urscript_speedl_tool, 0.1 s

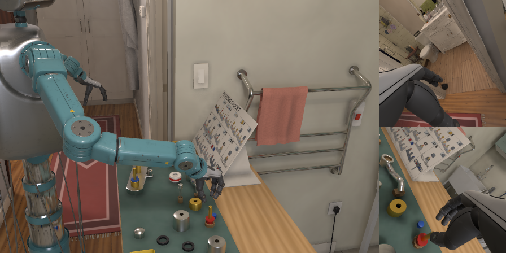R 75 663 990, 5 100 4, 77 -6 63, 25, tips 16 27 124, 24 67 125, 6 67 125. L -466 617 1753, 0 100 0, -71 0 -71, 96, tips 15 12 123, 21 -106 124, 4 -106 125. Base. Camera 780, 1 39 92, 100 -2 0

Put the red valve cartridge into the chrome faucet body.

speedl(in_tool([0.000, 0.002, 0.006, -0.01, 0.06, 0.07]), a=5) # right
rq_move(188) # right
set_thumb([0.000, 0.000, 0.000]) # right
set_index([0.000, 0.000, 0.000]) # right
set_middle([0.000, 0.000, 0.000]) # right
speedl(in_tool([0.000, 0.000, 0.000, 0.00, 0.00, 0.00]), a=5) # left
rq_move(0) # left
set_thumb([0.000, 0.000, 0.000]) # left
set_index([0.000, 0.000, 0.000]) # left
set_middle([0.000, 0.000, 0.000]) # left
set_base([0.000, 0.000, 0.00])
